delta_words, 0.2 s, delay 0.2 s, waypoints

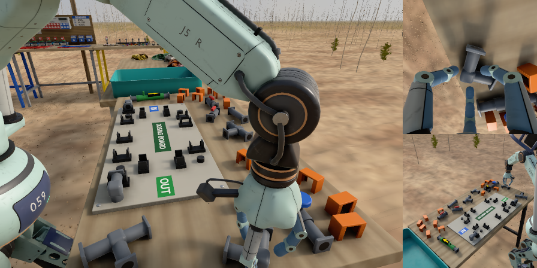R 94 339 269, -1 100 3, 54 -2 84, 48, tips 0 -32 146, 27 16 147, -28 16 147. Base. Camera 1197, 0 43 90, 100 1 0

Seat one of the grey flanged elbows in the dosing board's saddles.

R down 14 tipnear 1 close 8t500504500i496498500m504497500
